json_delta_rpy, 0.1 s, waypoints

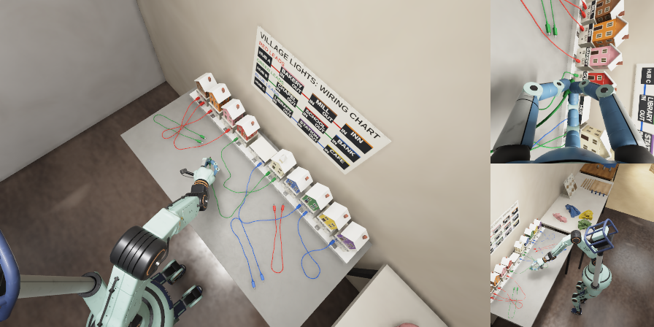R 579 295 176, 66 56 -51, 73 -31 61, 3, tips 0 -12 144, 3 2 141, -11 8 145. Base. Camera 388 -84 1247, 27 23 -93, 74 -67 5

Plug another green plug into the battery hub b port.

{"arm": {"position": {"x": 51.3, "y": -32.7, "z": 0.0}, "rotation": {"roll": -1.2, "pitch": -4.0, "yaw": -13.0}, "grip": 0.04, "thumb": {"thumb_x": 0.0, "thumb_y": 18.1, "thumb_z": -11.2}, "index": {"index_x": -12.0, "index_y": -7.3, "index_z": -9.3}, "middle": {"middle_x": 21.3, "middle_y": -17.5, "middle_z": -17.4}}, "base": {"forward": 0.4, "left": 0.4, "turn_left": 0.0}}
